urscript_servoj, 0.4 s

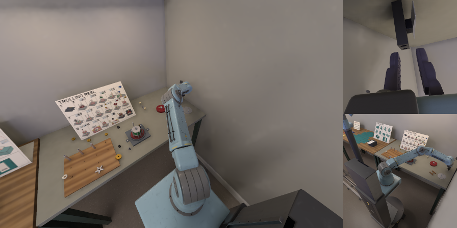R joints 24 74 -47 56 80 53 92, 693 -489 875, 64 -20 -74, 29 96 0, 23. Torso joints 521. Base. Camera 5 135 1512, 57 -44 -70, -61 -79 0
servoj([0.4139, 1.2859, -0.8135, 0.9804, 1.3884, 0.9174, 1.6117])
rq_move(175)
set_torso([0.521])
set_base([0.000, 0.000, 0.0000])

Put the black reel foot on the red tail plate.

servoj([0.4056, 1.3124, -0.8384, 0.9773, 1.4286, 0.9238, 1.5973])
set_torso([0.522])
